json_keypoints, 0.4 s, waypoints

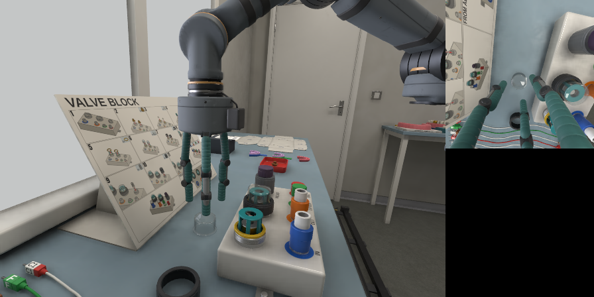R 639 158 71, -2 0 -100, -62 -79 1, 61. Camera 497 542 269, 27 -94 -22, -96 -28 3
{"arm": {"points": [641.1, 157.6, 191.4, 664.0, 189.9, 71.0, 613.7, 125.9, 71.8]}}

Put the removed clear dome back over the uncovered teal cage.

{"arm": {"points": [640.8, 156.9, 140.1, 663.8, 189.3, 19.8, 615.7, 123.6, 20.4]}}
